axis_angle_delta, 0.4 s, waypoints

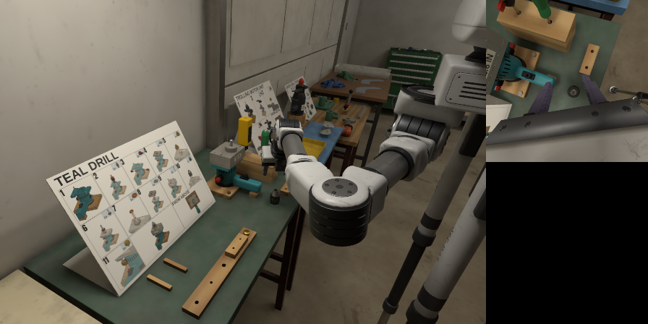R 602 -50 113, 26 -44 -86, -84 -55 3, 57. Base. Camera 302 756 593, 41 -78 -47, -87 -49 5

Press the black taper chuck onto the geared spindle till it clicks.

position: -1.6 1.0 -3.5; rotation: -0.25 -0.39 -0.89 5.4
base: 0.0 0.0 0.0
